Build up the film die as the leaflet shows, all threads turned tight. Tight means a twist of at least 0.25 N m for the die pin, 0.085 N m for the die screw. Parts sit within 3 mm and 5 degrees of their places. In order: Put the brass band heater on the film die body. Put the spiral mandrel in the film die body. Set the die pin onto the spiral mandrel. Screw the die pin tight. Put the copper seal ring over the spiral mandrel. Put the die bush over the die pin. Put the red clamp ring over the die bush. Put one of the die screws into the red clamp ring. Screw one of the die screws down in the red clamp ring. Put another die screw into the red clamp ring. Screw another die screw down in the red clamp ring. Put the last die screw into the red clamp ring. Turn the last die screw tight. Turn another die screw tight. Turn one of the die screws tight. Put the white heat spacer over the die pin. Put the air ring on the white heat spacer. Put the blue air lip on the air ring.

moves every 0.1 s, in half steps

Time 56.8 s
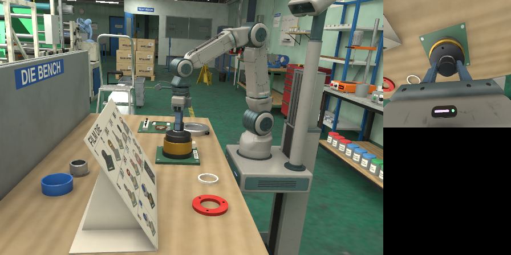C516 R491587549500600500501500600048e563494589

R500498500502380501500
R500500500501380498500
R500500500501380498500
R500500500500380500500
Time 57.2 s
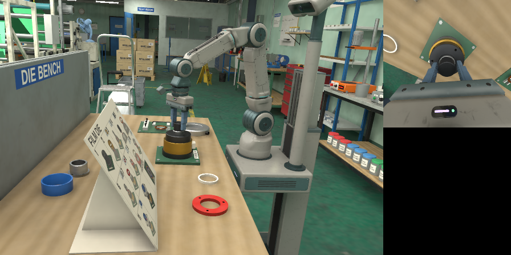C516 R491586549500600501425499566048e562494589

R500500500500380500500
R500500500500380500500
R500500500500380500500
R502500501500380500500
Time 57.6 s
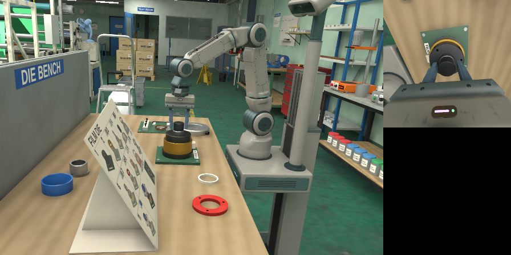C516 R492586549499600501401499486048e562494590

R502500501500380500500
R500500500500380500500
R500498500500380500500
R500500500500380500500
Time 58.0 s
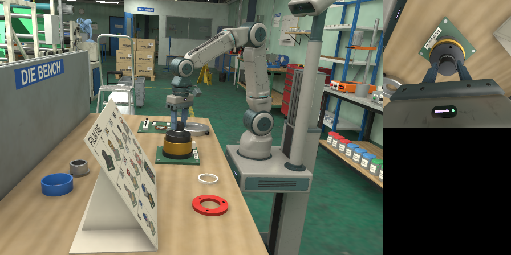C516 R492586549499600500446500416048e562494590

R500500500500384500500
R502500501500400500500
R502500501500422500460
R500500500500456500460
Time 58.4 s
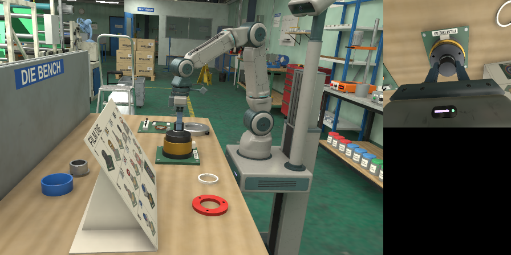C516 R492586549499600500508500400039e562494591

R500500500500484500460
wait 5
R499502502
hold
hold
R499502502500546500500
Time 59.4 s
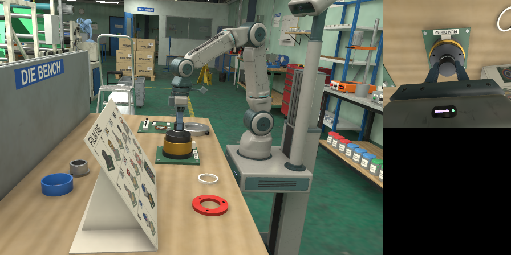C516 R492586549499600500508500400040e562494591

R499502502500594500500
R499502502500618500500
R499502502500620500500
R499502502500620500500
